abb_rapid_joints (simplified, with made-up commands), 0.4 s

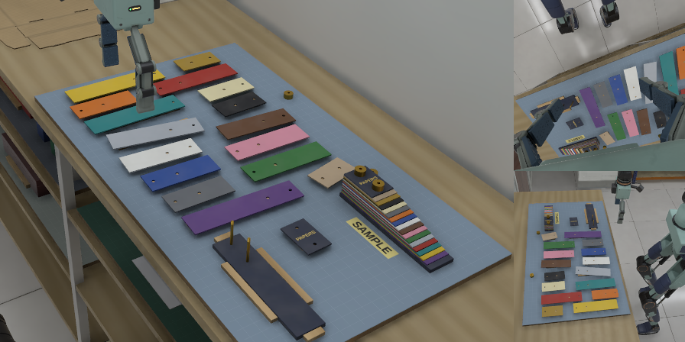R joints -13 6 -12 118 1 56 0, 410 11 261, 0 0 -100, 0 100 0, 138. Torso joints 396. Base. Camera 64 -993 894, 40 69 -60, 88 -47 5
MoveAbsJ [-13.2,5.8,-12.3,117.9,1.5,56.5,0.2], v10, fine, tool0;
g_MoveTo 138.0;
Set_torso [396.4];
Set_base [0.0,0.0,0.0];

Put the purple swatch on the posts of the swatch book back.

Set_base [50.6,63.1,2.8];
